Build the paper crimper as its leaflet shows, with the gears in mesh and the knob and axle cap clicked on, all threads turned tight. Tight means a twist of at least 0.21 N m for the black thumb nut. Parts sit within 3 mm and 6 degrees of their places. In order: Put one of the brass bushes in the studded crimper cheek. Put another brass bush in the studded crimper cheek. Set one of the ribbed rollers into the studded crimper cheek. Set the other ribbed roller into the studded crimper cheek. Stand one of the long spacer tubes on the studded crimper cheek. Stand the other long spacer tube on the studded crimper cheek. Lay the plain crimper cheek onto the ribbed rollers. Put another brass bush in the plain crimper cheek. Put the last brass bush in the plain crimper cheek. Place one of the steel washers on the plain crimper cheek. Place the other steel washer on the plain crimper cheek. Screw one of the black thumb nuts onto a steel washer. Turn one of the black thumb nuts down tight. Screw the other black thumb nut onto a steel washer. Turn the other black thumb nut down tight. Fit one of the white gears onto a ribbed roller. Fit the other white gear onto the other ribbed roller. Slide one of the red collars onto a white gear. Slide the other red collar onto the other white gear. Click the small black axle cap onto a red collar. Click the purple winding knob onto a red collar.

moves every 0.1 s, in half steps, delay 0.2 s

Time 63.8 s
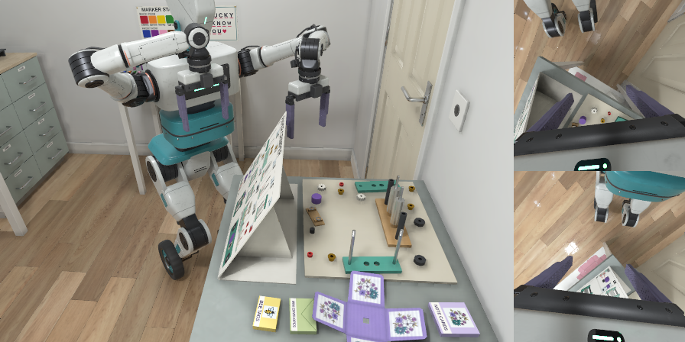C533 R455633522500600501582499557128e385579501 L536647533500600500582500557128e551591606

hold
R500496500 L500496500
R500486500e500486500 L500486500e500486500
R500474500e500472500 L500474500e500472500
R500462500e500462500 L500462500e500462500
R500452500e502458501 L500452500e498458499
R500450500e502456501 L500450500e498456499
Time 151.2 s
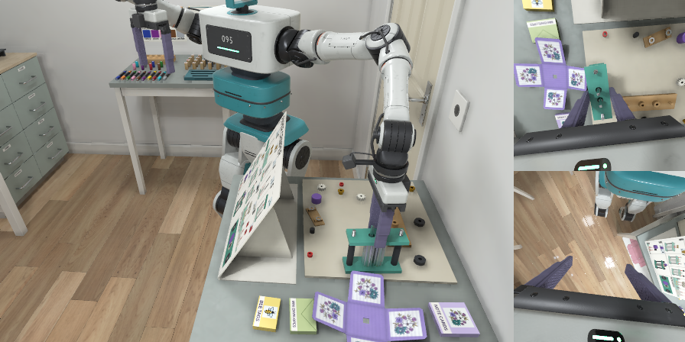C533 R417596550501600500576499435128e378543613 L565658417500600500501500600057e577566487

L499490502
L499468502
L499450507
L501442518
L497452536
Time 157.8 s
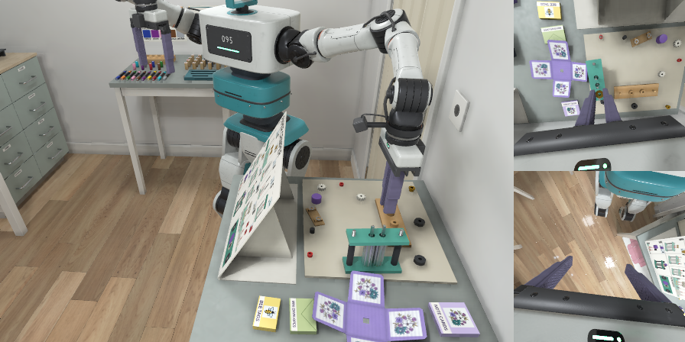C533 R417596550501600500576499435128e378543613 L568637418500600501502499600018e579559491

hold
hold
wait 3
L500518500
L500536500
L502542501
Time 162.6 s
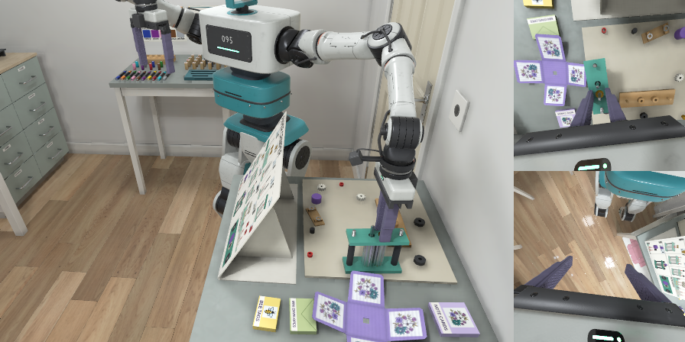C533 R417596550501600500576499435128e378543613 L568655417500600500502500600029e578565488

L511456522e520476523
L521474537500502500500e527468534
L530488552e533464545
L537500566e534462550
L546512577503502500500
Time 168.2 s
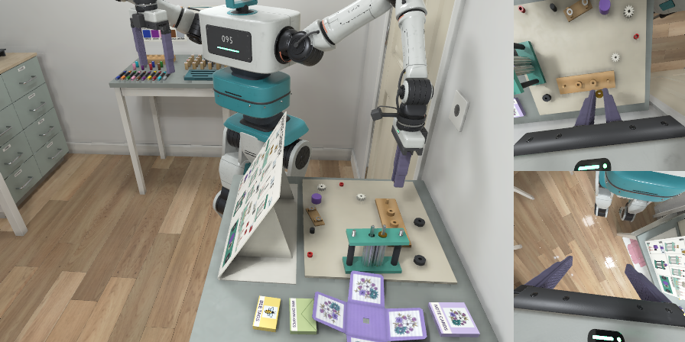C533 R417596550500600500576500435128e378543613 L590653465500600500507500600018e592539522

L451452420
L451454420499498502500
L450458419499496502500e476518447
L448468415e469524437
L448480412498498499500
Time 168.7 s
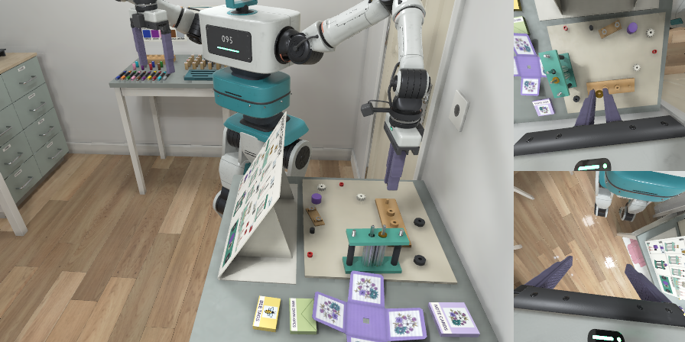C533 R417596550500600500576499435128e378543613 L577640443500600501504499600018e587543509

L449490416
L454498423497498500500
L465500441
L474502462
L485498478
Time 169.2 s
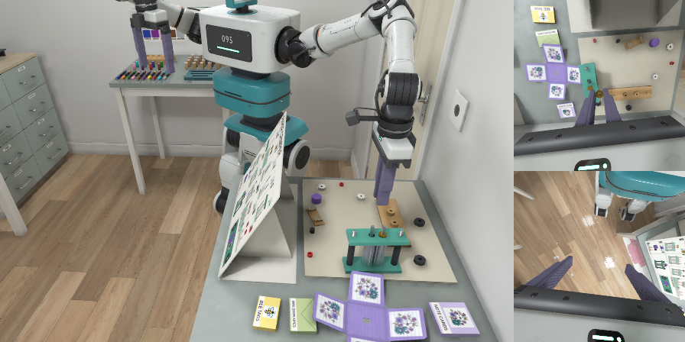C533 R417596550500600500576500435128e378543613 L563637420500600502501498600018e575552492

L493498489
hold
hold
hold
hold
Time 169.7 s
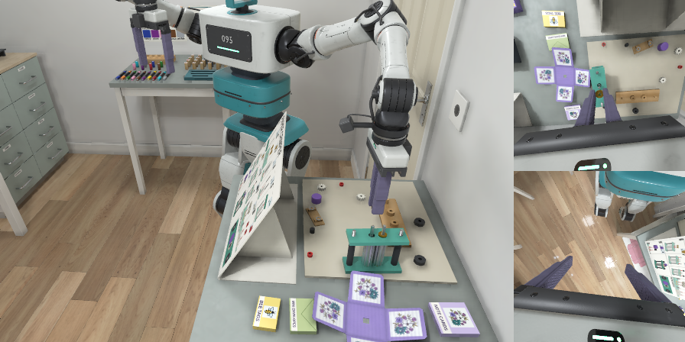C533 R417596550501600500576499435128e378543613 L561637417500600500501500600018e573553490

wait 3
L500518500
L500536500
L501542498
L500536500
L500524500
L500516500
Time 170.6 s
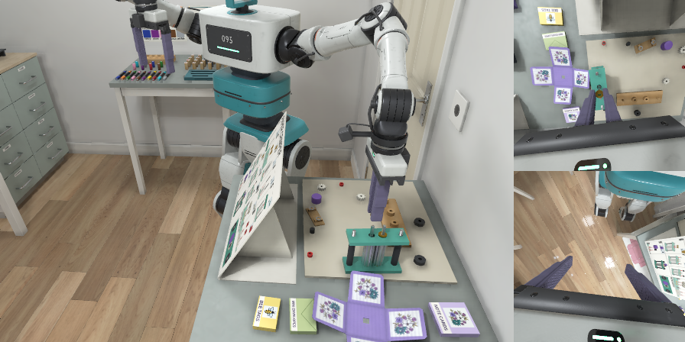C533 R417596550501600500576499435128e378543613 L561644417500600500501500600018e573556488

L500516500
L500522500
L500528500
L500528500
L499520502
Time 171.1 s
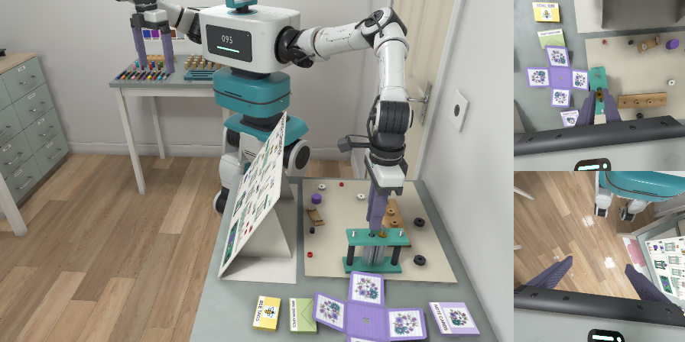C533 R417596550501600500576499435128e378543613 L561650417500600500501500600018e573558487

L498510499
hold
hold
hold
hold
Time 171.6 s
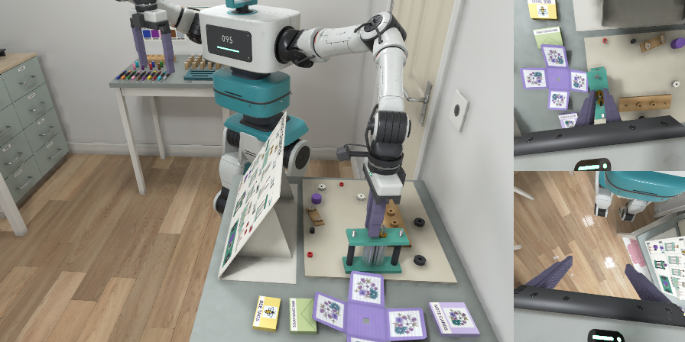C533 R417596550501600500576499435128e378543613 L561653417500600500501500600018e573559487

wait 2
L502502501500498500500
L502504501500486500500
L500506500500478500500
L500504500500496500500
L503504500500520500500
L502504501500530500500
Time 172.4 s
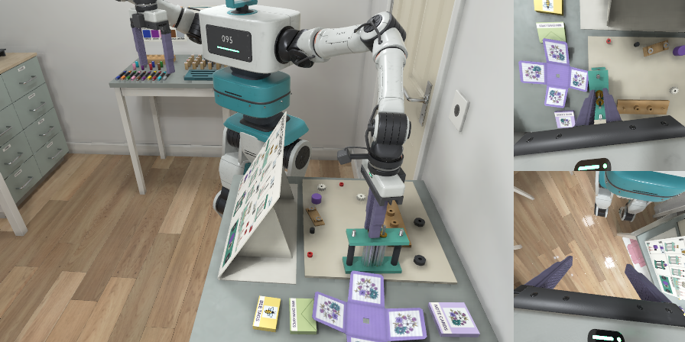C533 R417596550501600500576499435128e378543613 L561654417500600500494500600018e573559486

L500506500500528500500
L500504500500506500500
L500502500500484500500
L500500500500482500500
hold
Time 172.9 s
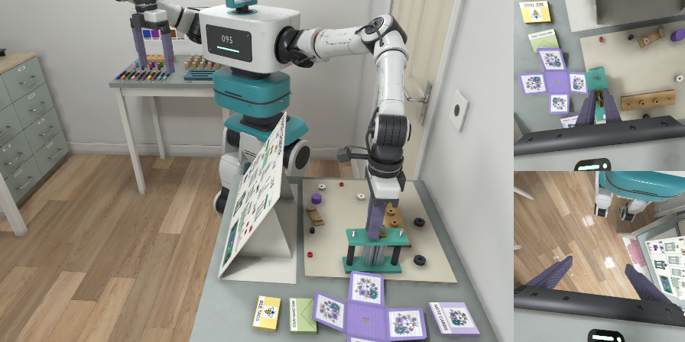C533 R417596550501600500576499435128e378543613 L562655417500600500503500600018e573561486

hold
L500504500
L500508500500500500511
hold
hold
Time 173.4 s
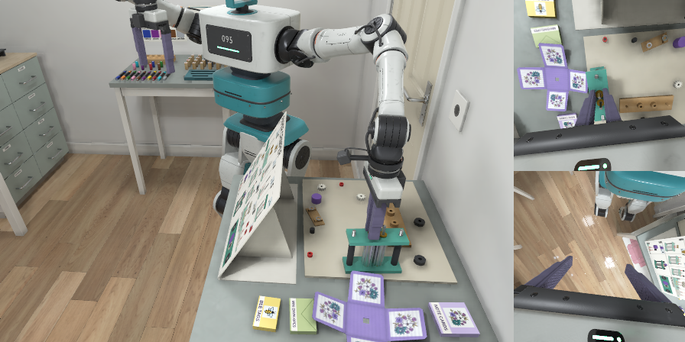C533 R417596550501600500576499435128e378543613 L562656418500600500501500600018e573561486

hold
hold
hold
L500496500
L500478500
L499458502500496500500
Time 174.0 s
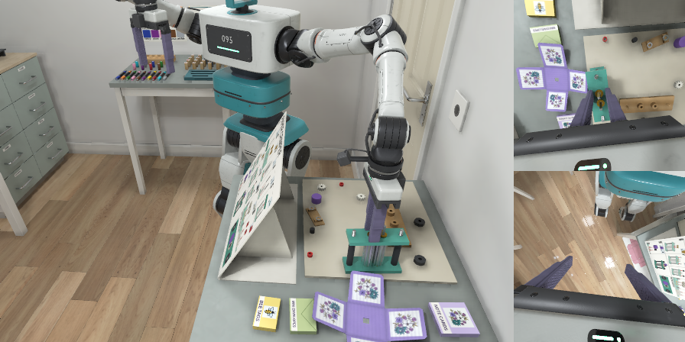C533 R417596550501600500576499435128e378543613 L562656417500600500501500600029e573561486

L495450509500480500500
L491452518500460500500e499460517
L486466527500442500500e495454519
L481482533500428500500
L478498537502422501500
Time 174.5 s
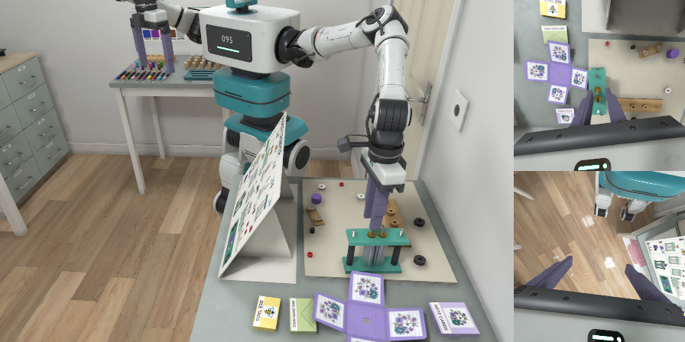C533 R417596550501600500576500435128e378543613 L560645420500600500480500598029e574552491

L480508538502420501497
L481514536503418500500
L480518535501418498500
L478524537500418500500
L480526538500420500500e463468504
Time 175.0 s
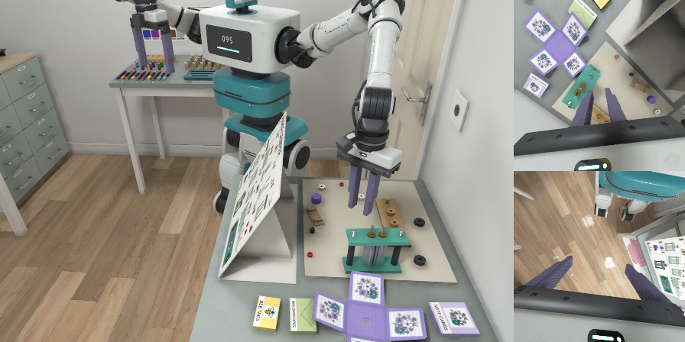C533 R417596550501600500576500435128e378543613 L555646430500600500419500559026e569542494

L480528538502420501500e457470499
L478528537500418500500e461478497
L481530536500418500500e482490501
L481532536500420500500e493498499
L478534537500420500500e494500498
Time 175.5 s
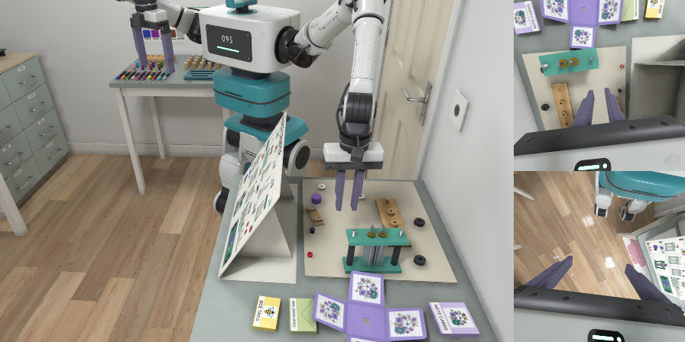C533 R417596550501600500576500435128e378543613 L549654440500600500401500486026e560536494

L478534537500420500500e494502495
L480536538502418501500e493504492
L478538537502418501500e488506490
L478538537500418500500e482506488
L480538535500420500500e477506487
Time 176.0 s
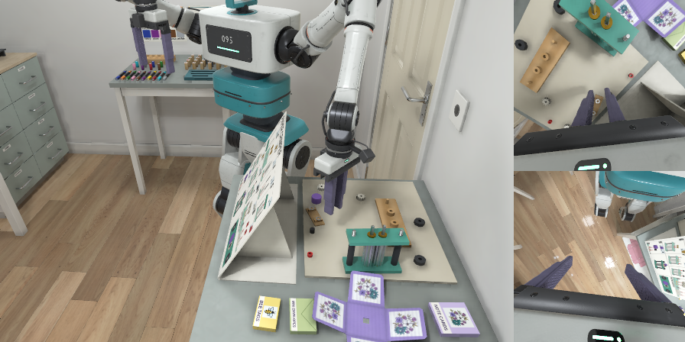C533 R417596550501600500576499435128e378543613 L543665451500600500444500417026e558536493

L483538535500424500500e473508483
L484536533500430500500e474510484
L486526524500446500500
L490518515502464501500
L494510508502482501500
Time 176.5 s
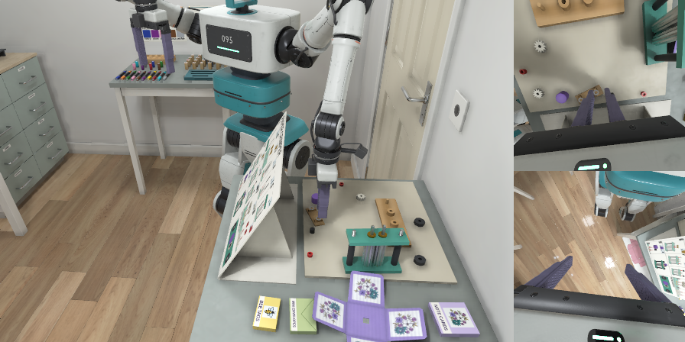C533 R417596550501600500576500435128e378543613 L538674460500600500507500400026e550538489

L498504503500492500500
hold
hold
hold
hold
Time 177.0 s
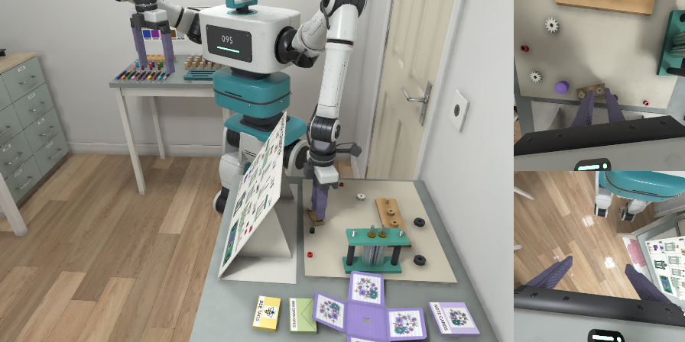C533 R417596550501600500576499435128e378543613 L537675461500600500516500401026e548539488

hold
L503516500
L506530499
L504524498
hold
L499500502
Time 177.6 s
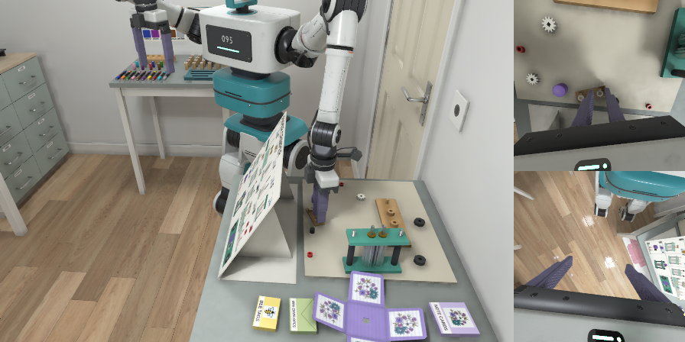C533 R417596550501600500576499435128e378543613 L538680460500600500516500401026e548542486

L499500502500500500486
hold
hold
hold
hold
hold
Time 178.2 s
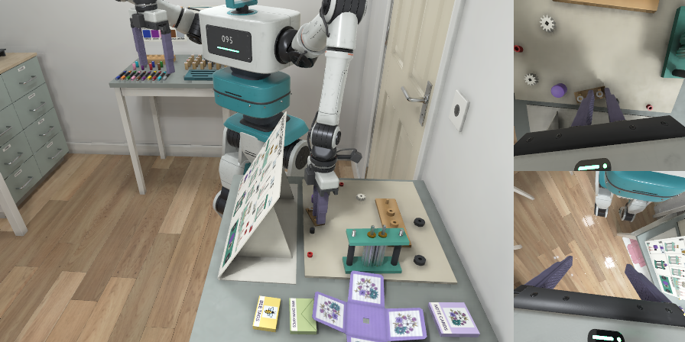C533 R417596550501600500576499435128e378543613 L538680461500600500516500401018e548542485

hold
hold
L503480500
L508458493
L519436479
L532428464e566474542
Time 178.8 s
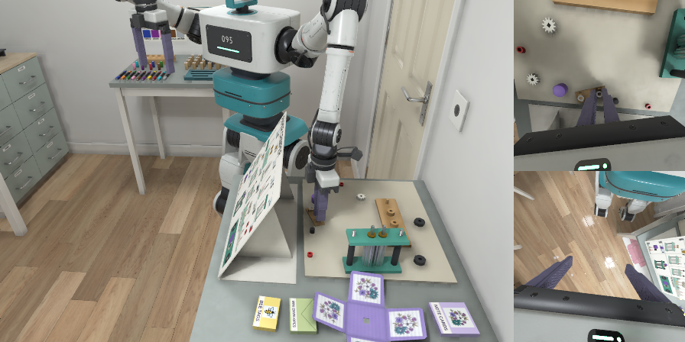C533 R417596550501600500576499435128e378543613 L539674460500600500516500401014e550539488

L544430451
L556436443
L558442437
L560448435
L562454432
